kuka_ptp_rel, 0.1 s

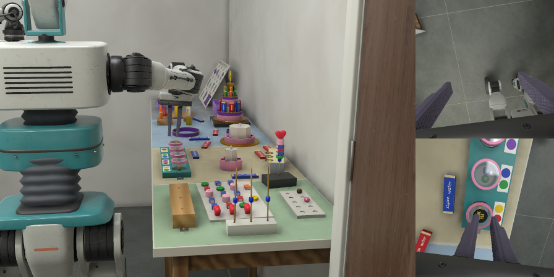R joints 76 37 -68 47 -103 91 8, 604 -371 92, 0 8 -100, 0 100 8, 22. L joints 120 42 -95 106 -65 98 -115, 406 172 312, 0 0 -100, 0 -100 0, 128. Torso joints 375. Base. Camera -1341 -281 556, 96 -11 -24, -12 -99 0

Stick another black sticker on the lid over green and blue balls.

R: PTP_REL {A1 -0.07, A2 2.37, A3 -0.75, A4 3.97, A5 -1.27, A6 0.73, A7 2.37}
L: PTP_REL {A1 0.04, A2 -0.03, A3 0.02, A4 0.06, A5 0.03, A6 0.01, A7 0.09}
